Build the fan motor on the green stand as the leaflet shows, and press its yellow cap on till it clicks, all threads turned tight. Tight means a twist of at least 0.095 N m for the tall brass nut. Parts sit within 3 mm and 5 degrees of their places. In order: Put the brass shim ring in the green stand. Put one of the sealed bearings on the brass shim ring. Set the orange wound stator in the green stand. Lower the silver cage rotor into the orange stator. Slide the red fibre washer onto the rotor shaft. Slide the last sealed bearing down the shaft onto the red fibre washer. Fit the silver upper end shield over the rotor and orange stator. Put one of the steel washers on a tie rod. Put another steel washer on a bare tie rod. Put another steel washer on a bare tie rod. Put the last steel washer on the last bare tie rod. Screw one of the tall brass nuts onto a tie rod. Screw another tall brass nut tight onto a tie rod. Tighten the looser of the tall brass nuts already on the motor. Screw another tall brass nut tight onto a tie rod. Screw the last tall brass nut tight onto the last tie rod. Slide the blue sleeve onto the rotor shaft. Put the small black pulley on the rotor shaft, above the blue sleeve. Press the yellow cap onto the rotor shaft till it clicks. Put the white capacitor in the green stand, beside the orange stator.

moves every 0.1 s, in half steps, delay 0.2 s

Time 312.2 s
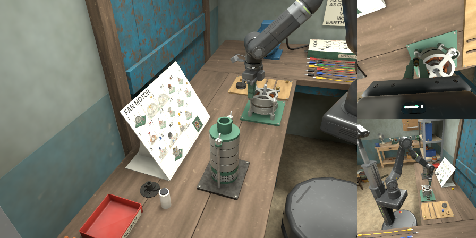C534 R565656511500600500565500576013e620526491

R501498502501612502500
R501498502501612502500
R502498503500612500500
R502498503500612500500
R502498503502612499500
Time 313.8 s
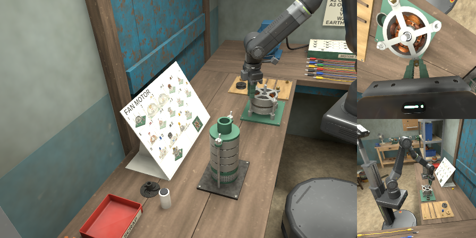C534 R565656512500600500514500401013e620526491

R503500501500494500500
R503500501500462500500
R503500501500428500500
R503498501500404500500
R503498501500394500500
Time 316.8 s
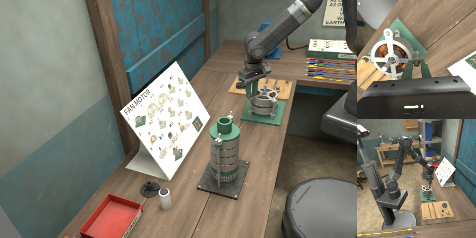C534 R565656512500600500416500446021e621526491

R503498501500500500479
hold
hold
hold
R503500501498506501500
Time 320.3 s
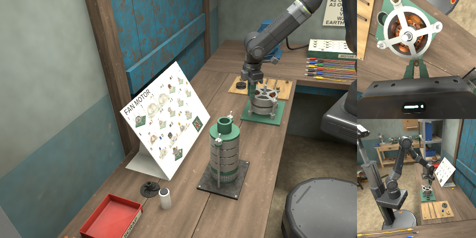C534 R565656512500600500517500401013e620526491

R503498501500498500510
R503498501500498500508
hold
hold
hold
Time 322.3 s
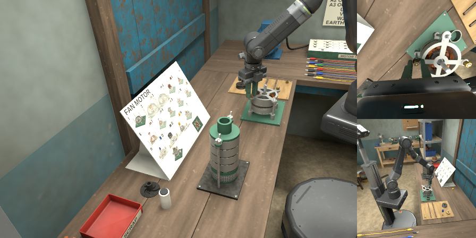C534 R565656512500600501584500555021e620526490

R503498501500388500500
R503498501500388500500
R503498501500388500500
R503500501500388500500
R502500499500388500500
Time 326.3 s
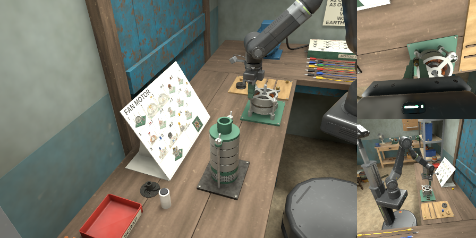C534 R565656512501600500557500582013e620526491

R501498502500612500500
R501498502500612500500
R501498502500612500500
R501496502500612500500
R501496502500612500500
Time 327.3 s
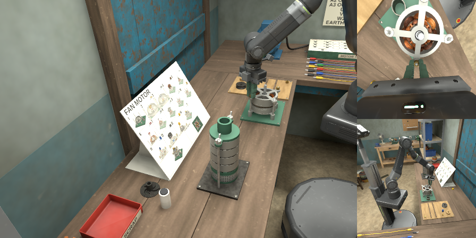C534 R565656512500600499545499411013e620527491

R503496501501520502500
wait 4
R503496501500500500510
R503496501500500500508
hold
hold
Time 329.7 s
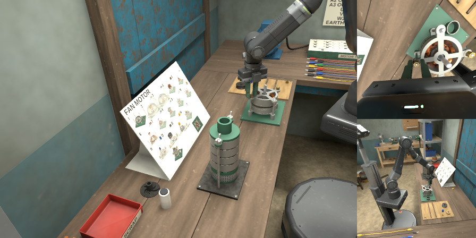C534 R565656512500600500593500536021e620526491

R503498501500388500500
R503498501500388500500
R503500501500388500500
R503500501500388500500
R503498501500388500500
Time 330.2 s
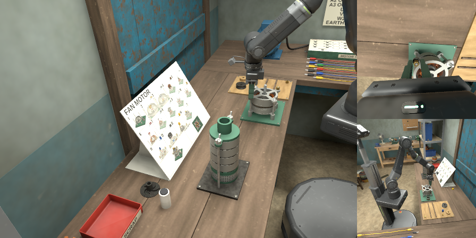C534 R565656512500600500516500599021e620526491

R502498499500388500500
R502498499500388500500
R503498501500388500500
R503498501500388500500
R503500501500390500500
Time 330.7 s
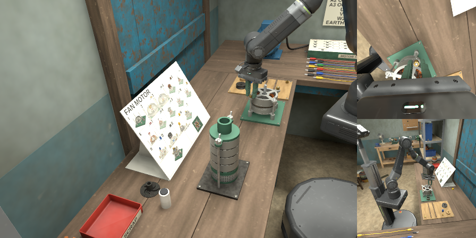C534 R565656512500600500423500564021e620526491

R500500500500390500500
R500498500498392501500
R503498501498400501500
R503498501500428500500
R503498501500466500500
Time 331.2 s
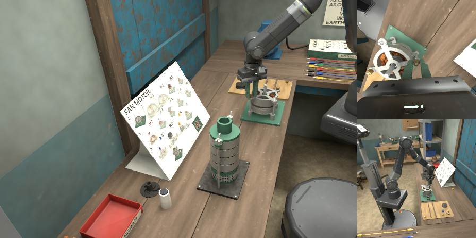C534 R565656512500600500405500467021e620526491

hold
hold
R503500501501500502479
hold
hold
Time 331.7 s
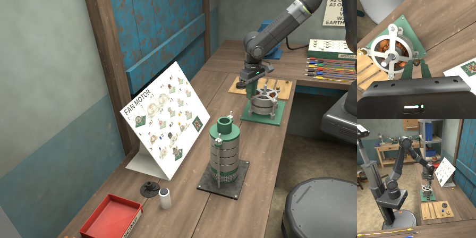C534 R565656512500600499421500438021e620526491

hold
hold
hold
R503498501500520500500
R503498501500556500500
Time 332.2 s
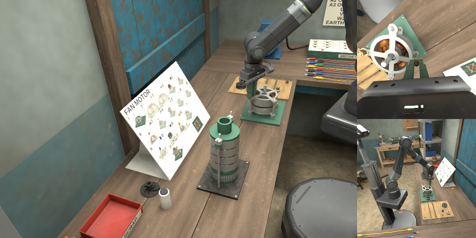C534 R565656512500600500421500438013e620526491

R503498501500586500500
R503498501500602500500
R502498499500608500500
R502498499500612500500
R502498499500612500500
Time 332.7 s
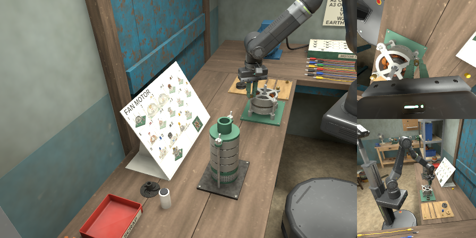C534 R565656512500600500401500490013e621526491

R500498500500612500500
R500498500500612500500
R500498500500612500500
R500498500500612500500
R501498502500612500500
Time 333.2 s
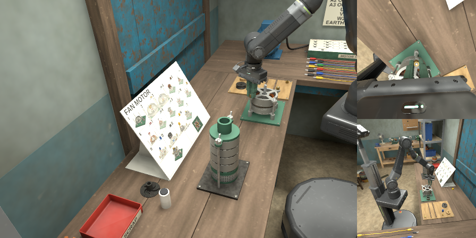C534 R565656512500600500449500586013e620526491

R501498502501612502500
R501498502501612502500
R501496502501612502500
R501496502501612502500
R501496502500612500500
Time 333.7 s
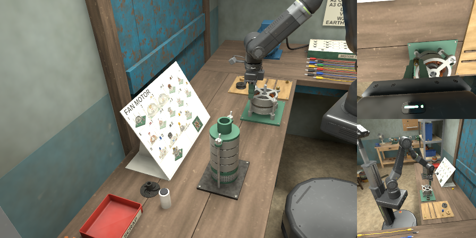C534 R565656512500600500539500592013e620526491

R501496502500612500500
R501496502501612502500
R501496502501612502500
R501496502500612500500
R501496502500612500500
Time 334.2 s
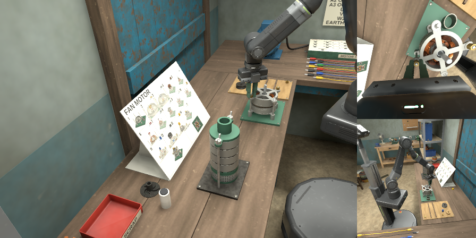C534 R565656511500600500600500503013e620526491

R501496502500612500500
R501496502500612500500
R501496502502606499500
R503496501500598500500
R503496501500574500500
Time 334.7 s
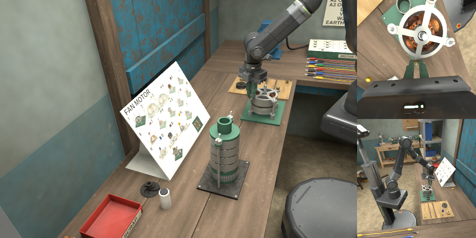C534 R565656512500600500554500416013e620527491

R503496501500538500500
hold
hold
hold
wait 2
R503494501
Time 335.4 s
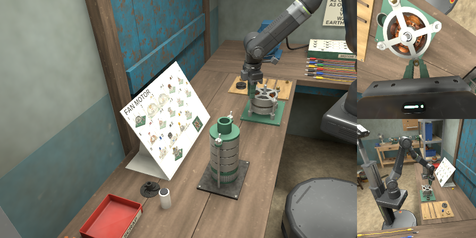C534 R565656512501600500514500401014e620527491

hold
hold
R503494501501500502510
R503494501501500502508
hold
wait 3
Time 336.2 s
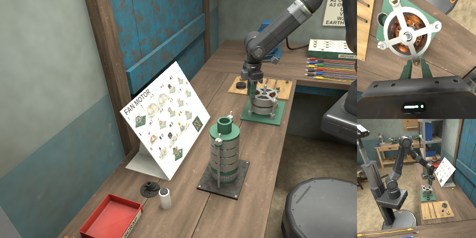C534 R565656512500600500514500401024e621526491

R503492501
R503476501
R506462501500494500500
R509456504500482500500
R515460505500460500503
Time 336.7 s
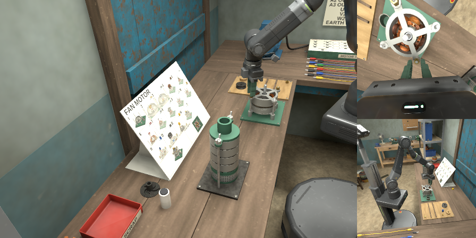C534 R565653512500600500515500401022e622525490

R521470508500434500500
R528480511500414500500
R528486511500402500500
R527492509499396498500
R525494510499394498500
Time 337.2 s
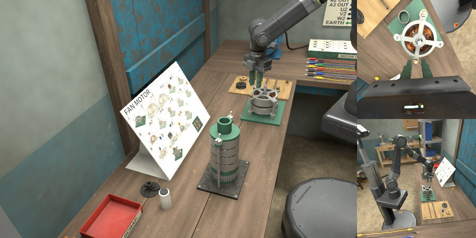C534 R570644514500600500564500423025e631521490

R524494508500394500500
R523494507500394500500
R521496508500394500500
R521498508500394500500
R521498508500394500500
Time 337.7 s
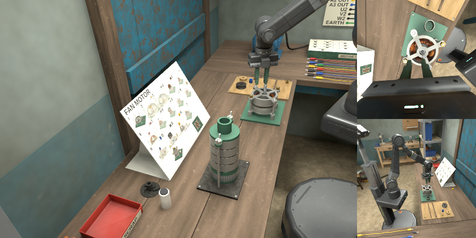C534 R576643516500600500599500511025e636519491

R521496508500394500500
R521496508500394500500
R519498507500394500500
R519498507500396500500
R521500508500396500500
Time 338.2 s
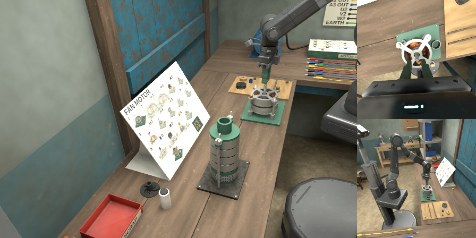C534 R581642518500600500546500589025e640518491

R521500508500394500500
R519498507500394500500
R521498508500394500500
R524500508500394500500
R522502510500394500500
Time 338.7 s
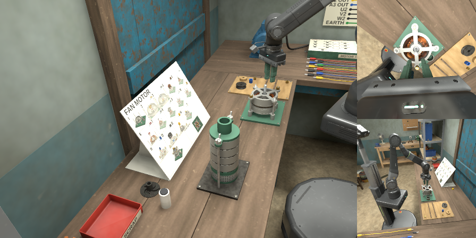C534 R585642520500600500461500592025e643517492

R521504508501394502500
R524506508501396502500
R527506509500398500500
R525510510500406500500
R524518508500420500500
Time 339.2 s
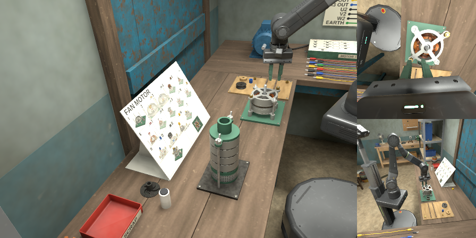C534 R591643522500600500402500519025e646516492

R520528506500442500500
R515542505500464500500
R507546503500482500500
R503538501
R503522501
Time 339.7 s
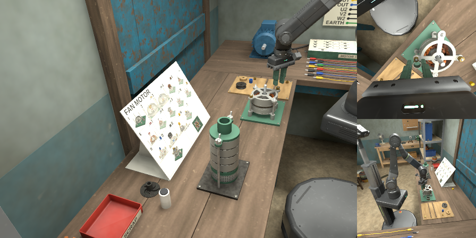C534 R597651524500600499411500455025e643517494

R503508501
hold
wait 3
R499500498
R499502498
R500502500
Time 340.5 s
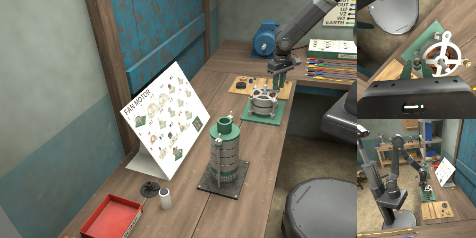C534 R597656524500600499411500454025e638519496

hold
hold
hold
R500498500500500500475
hold
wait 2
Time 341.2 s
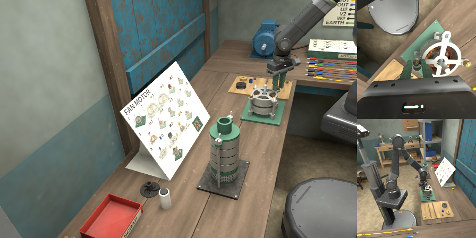C534 R597656524500600499411500454025e638519496

R500500500501500502500
hold
R502500499500524500500
R502500499500566500500
R500500500500598500500
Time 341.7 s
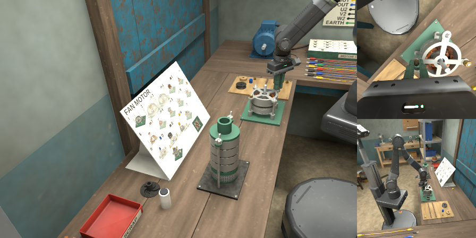C534 R597656524500600500411500454013e638519496

R500500500500610500500
R500500500500612500500
R499500498500612500500
R499500498500612500500
R499500498500612500500
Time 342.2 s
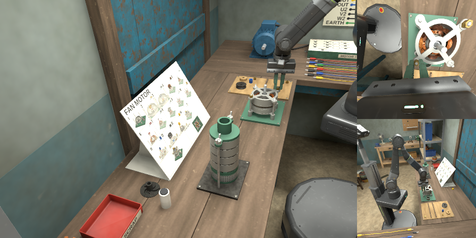C534 R597656524500600500403500525013e638519496

R499500498500612500500
R500500500500612500500
R498500501500612500500
R498500501500612500500
R498500501501614502500
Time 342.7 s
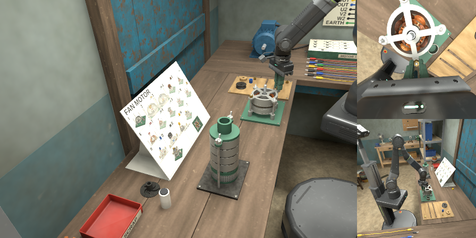C534 R597656524500600500482500598013e638519496

R498498501501614502500
R498498501501612502500
R498498501500612500500
R498498501500612500500
R498498501501612502500
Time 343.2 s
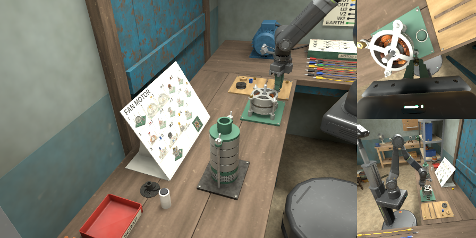C534 R597656524500600500576500565013e638519496

R499498503501612502500
R499498503500614500500
R501498502500614500500
R501498502500610500500
R501498502502586499500
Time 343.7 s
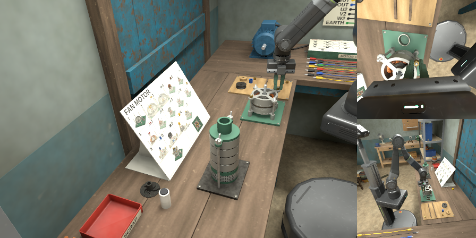C534 R597656524500600500595500468013e637519496

R501498502502544499500
R500498500
hold
hold
R500498500498502501510
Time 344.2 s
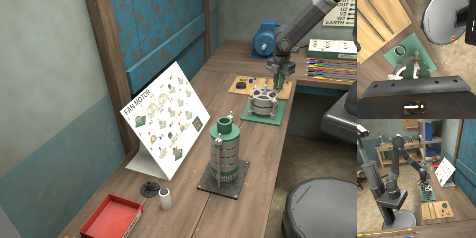C534 R597656524501600500561500420014e637519496

R500498500498502501508
hold
hold
R503492501
R503476501
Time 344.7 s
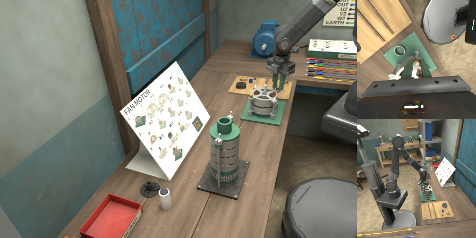C534 R597656524500600499560499420022e637519496

R504466502501498502500
R505466508501494502500
R515478524500482500505
R527494547499466498500
R538512568500442500500
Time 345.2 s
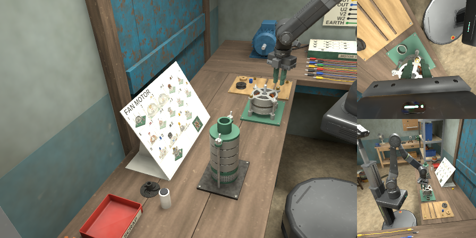C534 R598649525500600500563500422022e644517495

R546524585502418499500
R549530590502402499500
R550534587500396500500
R547536584500394500500
R546536582503392501500
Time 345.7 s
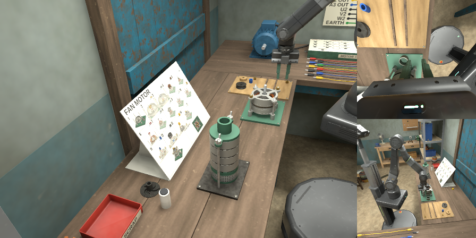C534 R608654545500600500598500479027e642519504

R545536583503392501500
R546538585502394499500
R547538584502402499500
R546536582502412499500
R540532572502430499500
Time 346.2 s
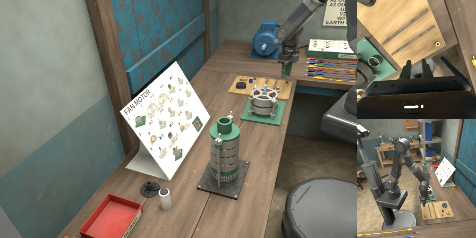C534 R619663566500600500578500562027e638525522

R532526555502452499500
R522520536500472500500
R512518519500486500500
R504514507
R500506500
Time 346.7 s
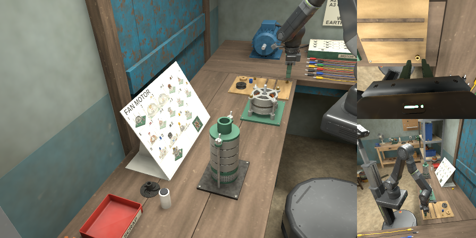C534 R629671583500600499533501594027e639532538

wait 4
R501498497
hold
hold
R500510496
R500520496
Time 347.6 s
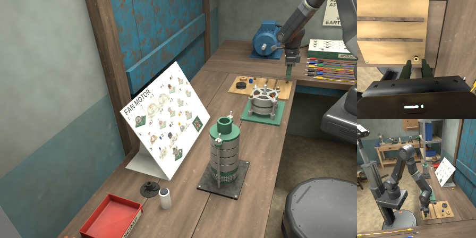C534 R629673584500600500531500595027e638534540

R499528498
R502530499501502502500
R501526497
R501516497
hold
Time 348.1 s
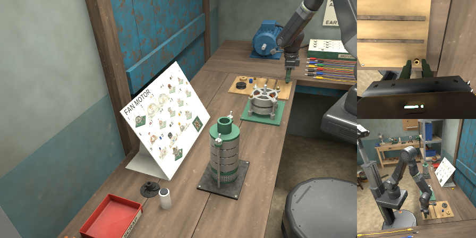C534 R629679583500600500531500595027e636537543

R502500499
R502498499500500500473
hold
hold
hold
hold
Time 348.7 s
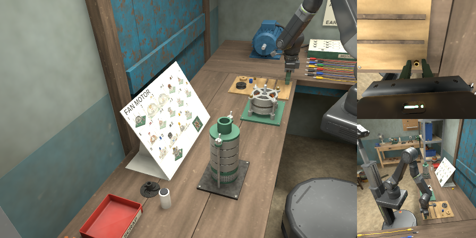C534 R629681583500600500532500595027e635538545

hold
hold
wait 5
R501484497
R497468495502498499500
R485458483502488499500
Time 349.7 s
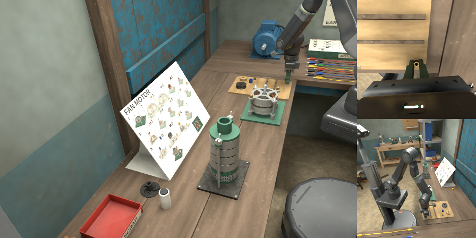C534 R629681583500600500532500595013e635538545

R468456468500474500500
R448454450500450500500
R432452436500430500500
R423452430500412500500
R425454429498402501500
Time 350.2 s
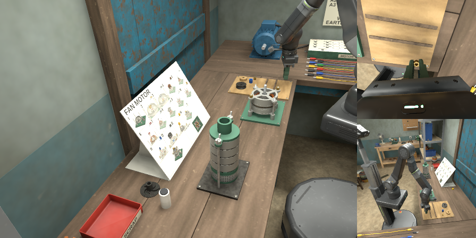C534 R622671577500600501512499599013e635531534

R426456431498396501500
R427456432498394501500
R427456432500392500500
R427456432500394500500
R427456432498396501500
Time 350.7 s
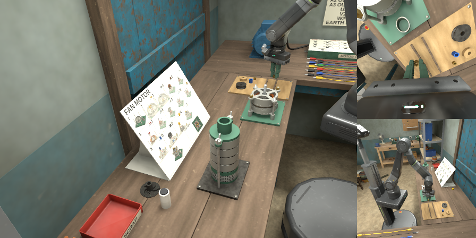C534 R604660561500600500436500577013e633524515

R427458432498402501500
R432462436498418501500
R442468444500436500500
R455478458500456500500
R468490468498474501500
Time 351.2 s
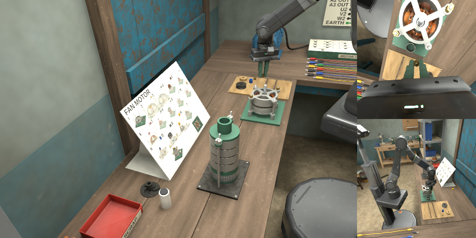C534 R582648541500600500401500487013e633522502

R482506483498488501500
R495516496
R500512500
R503504501500500500500
hold
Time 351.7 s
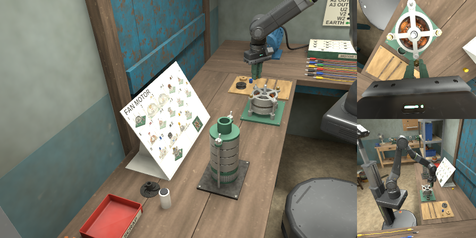C534 R574647534500600500407500464013e630522499

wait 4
R504500500
hold
R503498501
hold
hold
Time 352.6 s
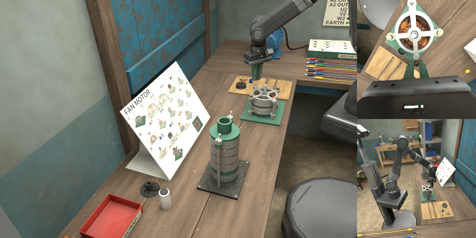C534 R575647534500600500407500464013e630523500

R503514501
R502526499
R502528499
R502522499
R502516499
R502514499
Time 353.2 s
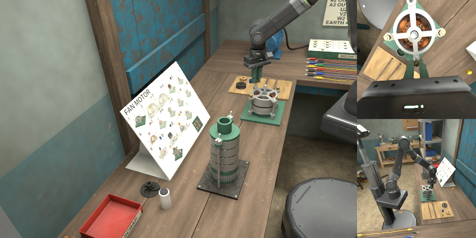C534 R575651534500600500407500464013e627524501

R503512501
R501510502
R502506499
hold
hold
